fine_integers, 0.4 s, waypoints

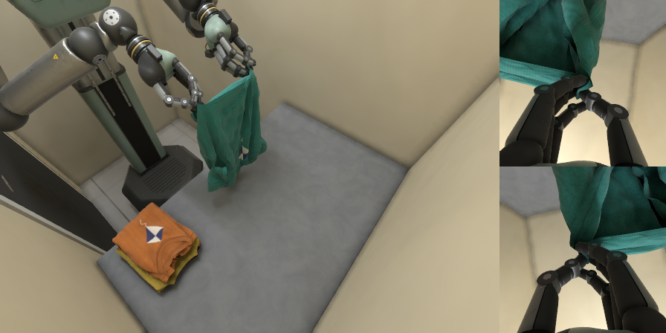R 673 -13 414, 86 6 -50, 1 99 13, 0, tips 0 -2 143, 23 -1 144, 0 13 150, -23 -6 144. L 677 171 420, 87 -6 -49, 1 99 -10, 0, tips 0 4 144, 23 -4 145, 0 -14 149, -23 4 144. Base. Camera 1072 -245 785, -39 41 -82, 74 67 -2
67308,-1309,41382,860,20937,1355,0,0,-249,14332,2303,-93,14378,0,1298,15035,-2303,-579,14388,67721,17095,42028,-506,20879,-1122,0,0,353,14416,2303,-432,14458,0,-1403,14948,-2303,421,14368,0,0,0

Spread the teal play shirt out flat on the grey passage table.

67300,-1348,41229,906,20967,1324,0,0,724,13813,2303,-123,14362,0,-460,14337,-2303,-617,14299,67720,17075,41858,-513,20865,-1111,0,0,-643,13889,2303,-410,14450,0,166,14379,-2303,369,14364,70,-2,-1
